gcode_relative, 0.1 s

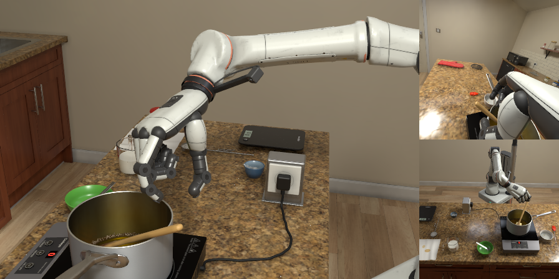R 279 557 260, -38 15 -91, -12 97 21, 35, tips 22 27 163, 21 106 165, 9 62 105, -14 57 94, -30 56 85. Camera -383 919 696, 77 -50 -40, -54 -84 2

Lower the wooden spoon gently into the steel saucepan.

G91 G1 X-3.6 Y-7.7 Z3.5 A1.1 B-2.4 C-0.9 S35.5
